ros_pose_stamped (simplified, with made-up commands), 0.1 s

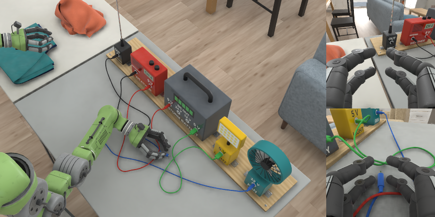R 581 -251 33, 22 -94 -27, -97 -23 0, 18, tips 18 -17 147, 18 17 147, -18 17 147, -18 -17 147. L 597 411 194, 83 -48 -28, -50 -87 0, 15, tips 18 16 147, 18 -16 147, -18 -16 146, -18 16 147. Base. Camera 56 -708 1331, 43 38 -82, 66 -75 0
right_pose: {position: {x: 0.5814, y: -0.2505, z: 0.0328}, orientation: {x: 0.625, y: -0.497, z: 0.472, w: 0.375}}
right_gripper: {position: 0.0181}
right_thumb: {thumb_x: 0.0184, thumb_y: -0.0172, thumb_z: 0.1465}
right_index: {index_x: 0.0184, index_y: 0.0170, index_z: 0.1468}
right_middle: {middle_x: -0.0184, middle_y: 0.0169, middle_z: 0.1469}
right_ring: {ring_x: -0.0184, ring_y: -0.0167, ring_z: 0.1469}
left_pose: {position: {x: 0.5973, y: 0.4109, z: 0.1940}, orientation: {x: 0.774, y: -0.204, z: 0.580, w: 0.155}}
left_gripper: {position: 0.0150}
left_thumb: {thumb_x: 0.0184, thumb_y: 0.0155, thumb_z: 0.1467}
left_index: {index_x: 0.0184, index_y: -0.0155, index_z: 0.1465}
left_middle: {middle_x: -0.0184, middle_y: -0.0157, middle_z: 0.1464}
left_ring: {ring_x: -0.0184, ring_y: 0.0160, ring_z: 0.1467}
base: {forward: 0.0000, left: 0.0000, turn_left: 0.000}

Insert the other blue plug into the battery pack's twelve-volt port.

right_pose: {position: {x: 0.5805, y: -0.2474, z: 0.0262}, orientation: {x: 0.624, y: -0.499, z: 0.472, w: 0.372}}
right_gripper: {position: 0.0186}
right_index: {index_x: 0.0184, index_y: 0.0175, index_z: 0.1468}
right_middle: {middle_x: -0.0184, middle_y: 0.0174, middle_z: 0.1469}
right_ring: {ring_x: -0.0184, ring_y: -0.0163, ring_z: 0.1471}
left_pose: {position: {x: 0.5970, y: 0.4111, z: 0.1941}, orientation: {x: 0.773, y: -0.204, z: 0.580, w: 0.155}}
left_gripper: {position: 0.0151}
left_thumb: {thumb_x: 0.0184, thumb_y: 0.0157, thumb_z: 0.1469}
left_index: {index_x: 0.0184, index_y: -0.0159, index_z: 0.1463}
left_middle: {middle_x: -0.0184, middle_y: -0.0161, middle_z: 0.1464}
left_ring: {ring_x: -0.0184, ring_y: 0.0164, ring_z: 0.1471}
